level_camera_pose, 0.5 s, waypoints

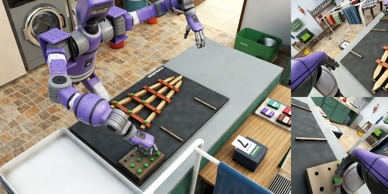R -5 949 748, 0 100 0, 100 0 -8, 23, tips 15 28 124, 23 65 125, 6 66 125, -10 40 66. L 252 778 1363, 0 100 0, -54 0 84, 96, tips 15 12 123, 21 -106 124, 4 -106 125, -13 -107 122. Base. Camera 1007, 0 65 76, 100 0 0
R499737437500600500600500492023t500500500i500500500m500500500r500500500 L563694591500600500446500584096t500500500i500500500m500500500r500500500 B500500500

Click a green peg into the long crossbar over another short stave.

R499739437500600500600500492014t500505500i500496500m500495500r500500499
